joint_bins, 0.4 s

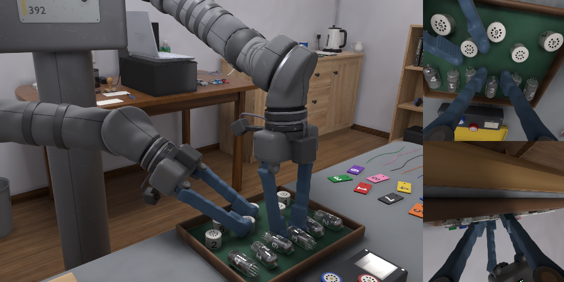R joints 50 4 -78 72 24 -36 50, 635 205 25, 61 62 -50, -71 70 0, 29. L joints 56 26 -51 63 82 -106 69, 680 262 22, 14 2 -99, -17 99 0, 25. Camera 1081 -72 346, -85 41 -34, 43 90 1

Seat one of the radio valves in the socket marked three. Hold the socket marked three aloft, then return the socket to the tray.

128 128 128 128 128 128 128 0 128 128 128 128 128 128 128 1
